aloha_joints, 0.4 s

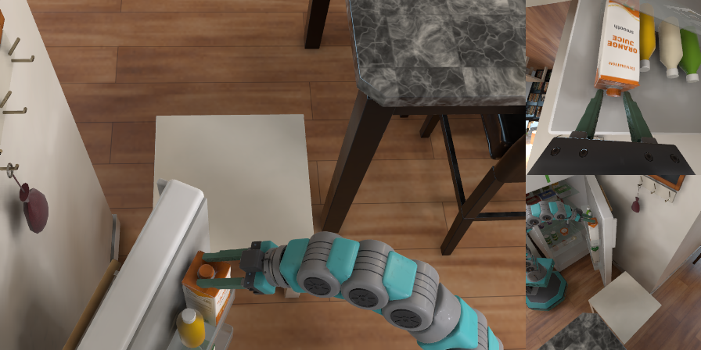R joints -28 1 10 13 -7 24 -17, 599 149 1025, 69 44 -57, -54 84 0, 37. Torso joints 195. Camera 323 388 2118, 27 -36 -89, -74 -67 5
[-0.488, 0.018, 0.172, 0.219, -0.118, 0.416, -0.303, 0.46, 0.195]

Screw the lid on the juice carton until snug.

[-0.619, 0.052, 0.272, 0.136, -0.056, 0.511, -0.621, 0.46, 0.195]
